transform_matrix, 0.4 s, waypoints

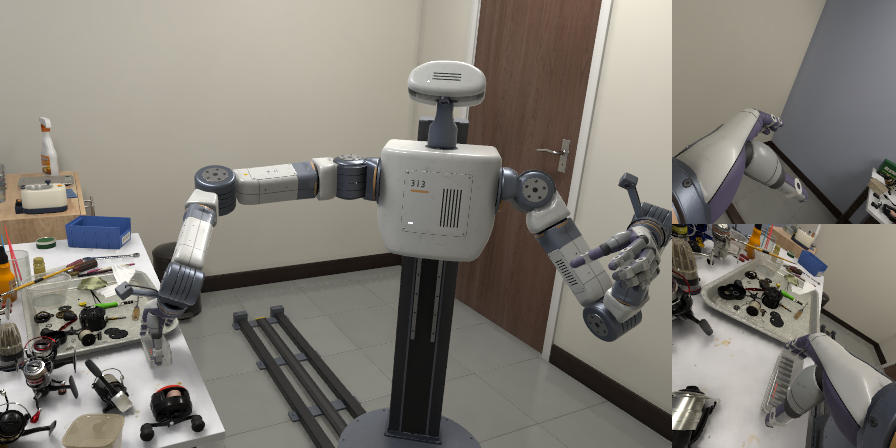R 481 -574 49, 7 -17 -98, -80 -60 5, 96, tips 8 -11 122, 22 108 123, 3 105 122, -13 105 120, -30 108 100. L 516 273 345, 39 -82 -41, -91 -29 -29, 96, tips 15 12 123, 21 -106 124, 4 -106 125, -13 -107 122, -28 -104 102. Base. Camera 1471 -4 671, -94 -17 -29, -19 98 4
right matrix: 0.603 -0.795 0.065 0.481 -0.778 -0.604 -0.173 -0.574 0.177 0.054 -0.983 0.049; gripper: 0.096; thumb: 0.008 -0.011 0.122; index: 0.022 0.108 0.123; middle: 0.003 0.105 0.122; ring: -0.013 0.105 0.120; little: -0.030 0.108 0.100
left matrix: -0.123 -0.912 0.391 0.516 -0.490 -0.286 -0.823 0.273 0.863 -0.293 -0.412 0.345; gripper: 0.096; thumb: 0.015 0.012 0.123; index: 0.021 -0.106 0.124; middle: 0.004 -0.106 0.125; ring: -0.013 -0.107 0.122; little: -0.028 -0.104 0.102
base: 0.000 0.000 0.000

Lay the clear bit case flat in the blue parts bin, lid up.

right matrix: 0.722 -0.685 0.094 0.480 -0.668 -0.727 -0.160 -0.590 0.178 0.053 -0.983 0.117; gripper: 0.088; thumb: 0.006 -0.003 0.123; middle: 0.004 0.100 0.123; ring: -0.013 0.097 0.122; little: -0.030 0.109 0.099
left matrix: -0.124 -0.912 0.391 0.516 -0.490 -0.286 -0.823 0.274 0.863 -0.293 -0.411 0.345
